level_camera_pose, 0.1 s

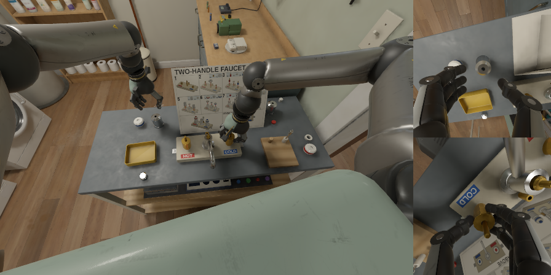R 104 588 366, -9 99 6, -83 -11 54, 32, tips 0 -23 145, 23 14 145, 0 26 147, -23 15 145. L -250 531 500, 0 100 1, 98 0 -18, 58, tips 0 39 145, 23 -37 146, 0 -37 147, -23 -37 146. Base. Head -16 58. Camera 673, 0 85 53, 100 0 0
R526647341491599506417489554032t500500500i500500500m500500500r500500500 L438633375500600501598500482058t500500500i500500500m500500500r500500500 B500500500 E500500

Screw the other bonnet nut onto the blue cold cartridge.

R525647341495599509451489586017t500507498i500499500m500489497 L437633375500600501598500482058 E501500
